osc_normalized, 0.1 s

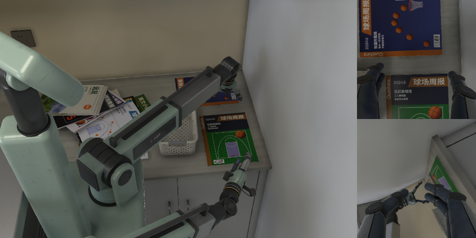R 522 310 107, 45 89 -12, -39 7 -92, 32, tips 0 -25 146, 12 24 147, -12 24 147. L 503 664 83, -1 29 -96, 100 -8 -3, 126, tips 0 75 145, 12 -74 147, -12 -74 147. Camera 222 -626 1341, 5 69 -73, 100 -9 -2

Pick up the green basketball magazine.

[-0.018, -0.001, -0.100, -0.049, -0.093, 0.132, 0.48, 0.000, 0.000, 0.000, 0.000, 0.000, 0.000, 0.000, 0.000, 0.000, -0.002, 0.005, -0.048, 0.000, 0.000, 0.000, -1.00, 0.000, 0.000, 0.000, 0.000, 0.000, 0.000, 0.000, 0.000, 0.000]
